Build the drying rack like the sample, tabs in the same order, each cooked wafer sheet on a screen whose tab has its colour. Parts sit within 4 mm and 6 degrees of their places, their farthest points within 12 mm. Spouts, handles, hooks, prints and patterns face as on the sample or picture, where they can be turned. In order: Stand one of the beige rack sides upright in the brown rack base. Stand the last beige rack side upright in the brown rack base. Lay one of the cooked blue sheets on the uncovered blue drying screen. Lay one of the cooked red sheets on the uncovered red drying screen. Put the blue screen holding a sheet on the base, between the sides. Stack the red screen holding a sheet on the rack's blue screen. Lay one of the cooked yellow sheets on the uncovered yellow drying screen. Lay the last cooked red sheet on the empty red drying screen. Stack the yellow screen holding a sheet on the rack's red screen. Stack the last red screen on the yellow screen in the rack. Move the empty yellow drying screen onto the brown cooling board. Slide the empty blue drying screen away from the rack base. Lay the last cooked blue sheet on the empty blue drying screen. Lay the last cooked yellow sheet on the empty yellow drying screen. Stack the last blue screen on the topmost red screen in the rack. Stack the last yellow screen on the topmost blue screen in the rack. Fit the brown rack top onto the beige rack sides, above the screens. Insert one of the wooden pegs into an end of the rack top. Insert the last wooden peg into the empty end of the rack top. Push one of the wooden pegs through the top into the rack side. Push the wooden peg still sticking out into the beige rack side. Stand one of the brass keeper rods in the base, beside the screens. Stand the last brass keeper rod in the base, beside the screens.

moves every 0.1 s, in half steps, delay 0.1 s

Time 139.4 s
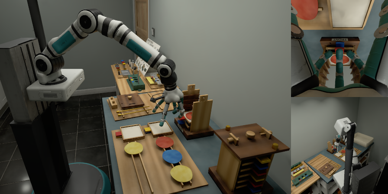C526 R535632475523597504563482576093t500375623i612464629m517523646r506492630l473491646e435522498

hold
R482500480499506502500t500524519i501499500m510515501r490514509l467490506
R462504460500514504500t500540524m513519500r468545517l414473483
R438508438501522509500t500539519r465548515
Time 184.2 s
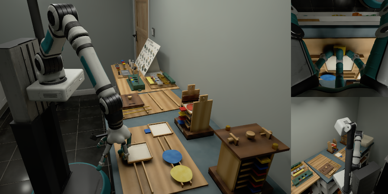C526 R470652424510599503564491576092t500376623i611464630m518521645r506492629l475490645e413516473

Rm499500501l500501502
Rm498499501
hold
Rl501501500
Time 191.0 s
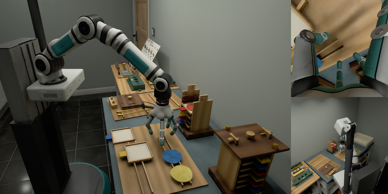C526 R515645456500600500597500524086t500448646i613463629m530541646r470541646l387463629e436528490

B507478500
B511463500
B514453500
B516447500
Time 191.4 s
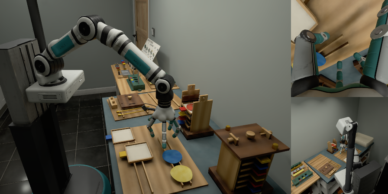C526 R518645448500600500597500524088t500448647i613463629m530542647r470542646l387463629e438528481

B516448500
B514455500
B510466500
B506480500
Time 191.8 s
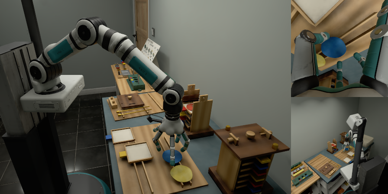C526 R523645427500600500597500524088t500448647i613463629m530542647r470542646l387463629e444528459

hold
hold
hold
hold
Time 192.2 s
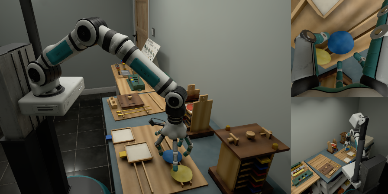C526 R524645421500600500597500524088t500448647i613463629m530542647r470542646l387463629e445527454

hold
hold
hold
hold
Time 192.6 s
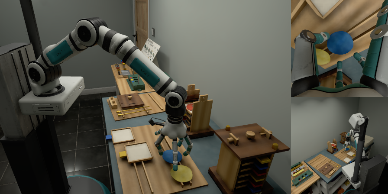C526 R524645421500600500597500524088t500448647i613463629m530542647r470542646l387463629e445528454

R497512503
R498524506
R498528506
R499522504
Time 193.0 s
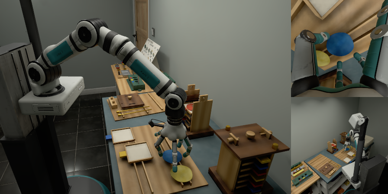C526 R524647421500600500597500524088t500448647i613463629m530542647r470542646l387463629e446529454

R497510501
hold
hold
hold
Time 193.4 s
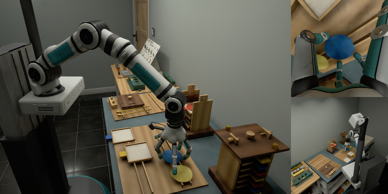C526 R524651421500600500597500524088t500448647i613463629m530542647r470542646l387463629e447530454

Rt500502500m499499500r501499500
Rt500505500m497496500r503496500
Rt500508500m495493500r505493500
Rt500510500m494491500r506491500
Rt500508500m496494500r504494500
R497500501t500504499i499501501m498497499r502497500l502501502
